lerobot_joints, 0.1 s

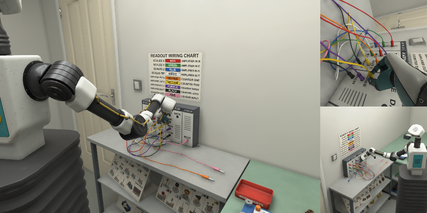R joints 35 28 68 50 -59 -87, 641 -430 148, 54 -33 -78, 52 85 0, 1, tips 15 36 124, 16 59 125, 7 45 63, -10 43 56, -21 41 52. Torso joints 421. Base. Camera -531 -563 595, 95 14 -28, 14 -99 -2
{"j1.pos": 34.8, "j2.pos": 27.9, "j3.pos": 67.7, "j4.pos": 49.9, "j5.pos": -59.5, "j6.pos": -86.9, "grip.pos": 1, "thumb_x.pos": 15.4, "thumb_y.pos": 35.6, "thumb_z.pos": 123.9, "index_x.pos": 15.9, "index_y.pos": 58.8, "index_z.pos": 125.3, "middle_x.pos": 6.8, "middle_y.pos": 45.0, "middle_z.pos": 63.3, "ring_x.pos": -10.0, "ring_y.pos": 43.2, "ring_z.pos": 56.3, "little_x.pos": -21.4, "little_y.pos": 41.4, "little_z.pos": 51.5, "t1.pos": 420.6, "forward.pos": 0.0, "left.pos": 0.0, "turn_left.pos": 0.0}

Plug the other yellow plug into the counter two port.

{"j1.pos": 36.9, "j2.pos": 27.7, "j3.pos": 64.5, "j4.pos": 50.1, "j5.pos": -59.0, "j6.pos": -88.7, "grip.pos": 0, "thumb_x.pos": 16.7, "thumb_y.pos": 54.1, "thumb_z.pos": 117.4, "index_x.pos": 18.8, "index_y.pos": 40.8, "index_z.pos": 118.8, "middle_x.pos": 6.8, "middle_y.pos": 45.0, "middle_z.pos": 62.3, "ring_x.pos": -10.1, "ring_y.pos": 43.4, "ring_z.pos": 55.6, "little_x.pos": -21.4, "little_y.pos": 41.4, "little_z.pos": 50.5, "t1.pos": 420.6, "forward.pos": 0.1, "left.pos": 0.0, "turn_left.pos": 0.0}
